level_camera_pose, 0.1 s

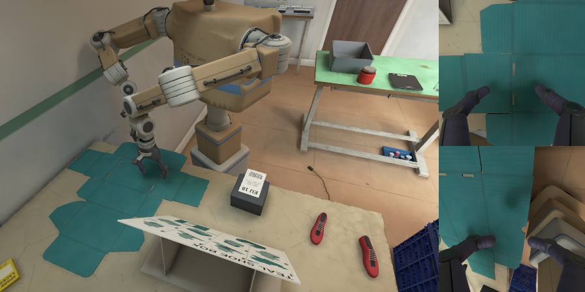R -376 666 733, 11 94 -33, 32 28 90, 46, tips 0 -32 130, 0 31 131. L -290 670 527, -6 99 -13, -96 -2 28, 74, tips 0 46 146, 0 -45 147. Base. Camera 735, -2 70 71, 100 3 0
R406666433511594467532528590046t500500500i500500500 L427668382494599487404498528074t500500500i500500500 B500500500

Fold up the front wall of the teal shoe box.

R406667433511594467532528591046t500500501 Lt500499500 B514498483
